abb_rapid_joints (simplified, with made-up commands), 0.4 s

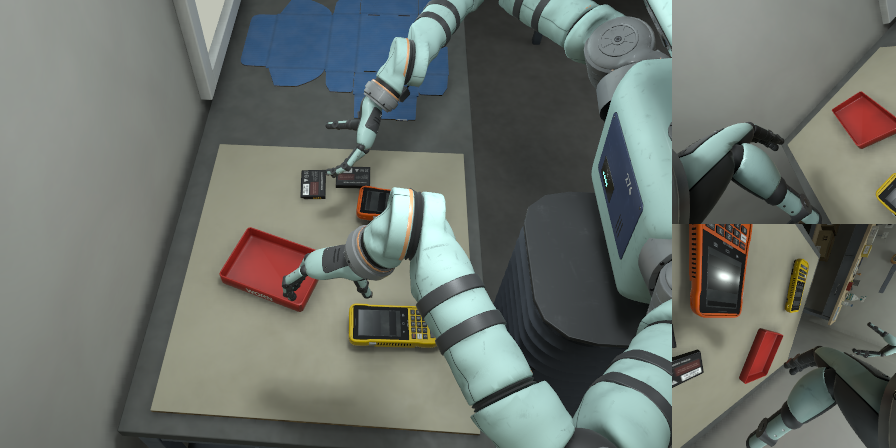R joints 73 72 -64 118 73 -41 -37, 549 -145 178, 84 -1 -55, -13 97 -22, 81, tips 13 -10 103, 18 89 104, 3 90 105. L joints 93 74 -61 113 104 -98 92, 521 206 279, 0 0 -100, -100 0 0, 81, tips 13 10 103, 18 -89 104, 3 -90 105. Torso joints 242. Base. Camera 465 593 981, 7 -58 -81, -100 -7 -3
T_ROB_R: MoveAbsJ [72.7,72.3,-64.2,118.5,73.1,-40.5,-36.7], v10, fine, tool0;
T_ROB_R: g_MoveTo 80.6;
T_ROB_R: Set_thumb [12.7,-10.4,103.3];
T_ROB_R: Set_index [17.8,89.0,104.3];
T_ROB_R: Set_middle [3.4,89.6,105.3];
T_ROB_L: MoveAbsJ [92.6,73.7,-60.5,113.1,104.2,-98.3,92.1], v10, fine, tool0;
T_ROB_L: g_MoveTo 80.6;
T_ROB_L: Set_thumb [12.7,10.3,103.3];
T_ROB_L: Set_index [17.8,-89.0,104.3];
T_ROB_L: Set_middle [3.4,-89.5,105.2];
Set_torso [241.6];
Set_base [0.0,0.0,0.0];

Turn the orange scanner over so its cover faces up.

T_ROB_R: MoveAbsJ [70.8,70.2,-65.0,117.3,101.1,-52.2,-22.4], v300, fine, tool0;
T_ROB_R: Set_thumb [12.6,-10.3,103.3];
T_ROB_L: MoveAbsJ [92.7,73.7,-60.5,113.1,104.2,-98.4,92.1], v10, fine, tool0;
Set_base [0.2,-0.1,0.0];
